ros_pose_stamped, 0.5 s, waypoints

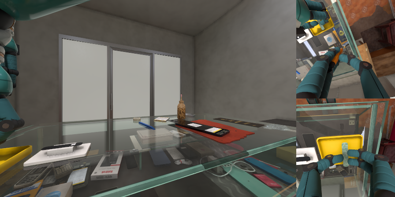R 440 173 28, 1 6 -100, 6 100 6, 8, tips 0 -13 129, 12 12 130, -12 12 131. L 576 232 143, -6 -5 -100, 50 86 -7, 0, tips 0 -7 136, 12 -22 156, -12 -15 155. Base. Head -22 0. Camera 192 -34 113, 92 -38 0, -38 -92 0
right_pose: {position: {x: 0.4402, y: 0.1728, z: 0.0284}, orientation: {x: 0.028, y: 0.999, z: 0.032, w: 0.002}}
right_gripper: {position: 0.0077}
right_thumb: {thumb_x: 0.0000, thumb_y: -0.0131, thumb_z: 0.1290}
right_index: {index_x: 0.0115, index_y: 0.0117, index_z: 0.1305}
right_middle: {middle_x: -0.0115, middle_y: 0.0116, middle_z: 0.1308}
left_pose: {position: {x: 0.5764, y: 0.2321, z: 0.1433}, orientation: {x: -0.258, y: -0.965, z: 0.031, w: 0.022}}
left_gripper: {position: 0.0000}
left_thumb: {thumb_x: 0.0000, thumb_y: -0.0074, thumb_z: 0.1365}
left_index: {index_x: 0.0115, index_y: -0.0223, index_z: 0.1556}
left_middle: {middle_x: -0.0115, middle_y: -0.0147, middle_z: 0.1554}
base: {forward: 0.0000, left: 0.0000, turn_left: 0.000}
head: {pan: -0.391, tilt: 0.001}

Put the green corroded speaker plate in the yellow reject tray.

right_pose: {position: {x: 0.4332, y: 0.1639, z: 0.0205}, orientation: {x: 0.019, y: 0.999, z: 0.033, w: 0.002}}
right_gripper: {position: 0.0000}
right_thumb: {thumb_x: 0.0000, thumb_y: -0.0095, thumb_z: 0.1269}
right_index: {index_x: 0.0115, index_y: 0.0080, index_z: 0.1287}
right_middle: {middle_x: -0.0115, middle_y: 0.0078, middle_z: 0.1289}
left_pose: {position: {x: 0.5762, y: 0.2319, z: 0.1434}, orientation: {x: -0.258, y: -0.965, z: 0.031, w: 0.022}}
left_thumb: {thumb_x: 0.0000, thumb_y: -0.0087, thumb_z: 0.1357}
left_index: {index_x: 0.0115, index_y: -0.0178, index_z: 0.1544}
left_middle: {middle_x: -0.0115, middle_y: -0.0138, middle_z: 0.1555}
base: {forward: 0.0000, left: 0.0001, turn_left: 0.000}
